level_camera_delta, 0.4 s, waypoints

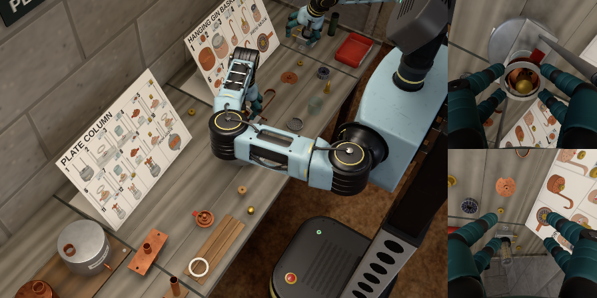R 261 1114 1263, -21 94 25, -94 -27 22, 58, tips 19 -37 131, 19 37 131, -19 37 131, -19 -37 131. L 63 1167 966, 0 100 0, -100 0 8, 40, tips 19 28 131, 19 -28 131, -19 -29 131, -19 29 131. Base. Camera 1358, 0 82 58, 100 0 0

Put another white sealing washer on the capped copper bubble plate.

R500500500499500500501t500500500i500501500m500500500r500499500 L498506500500500500485t500494499i501512497m501513497r501488497 B500500500
